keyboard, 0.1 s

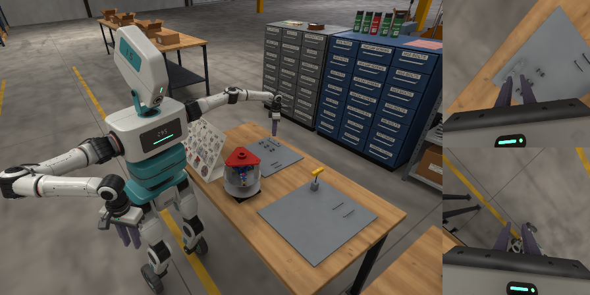R -343 761 563, 0 100 0, -96 0 27, 30. L 313 916 1511, -1 100 -1, -9 -1 -100, 22. Base. Camera 1789, -3 56 83, 100 5 0

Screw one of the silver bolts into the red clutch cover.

L> f4 w1
